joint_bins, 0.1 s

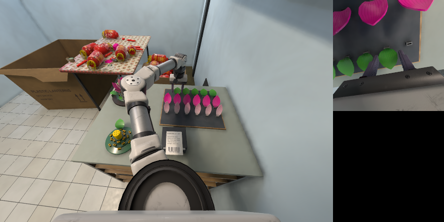R joints -26 96 98 66 81 85 -35, 876 -78 46, -1 0 -100, 9 100 0, 55. Torso joints 581. Base. Head 0 50. Camera 247 0 568, 64 0 -77, 0 -100 0

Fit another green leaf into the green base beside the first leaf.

128 128 128 128 128 128 128 113 128 128 128 128 128 128
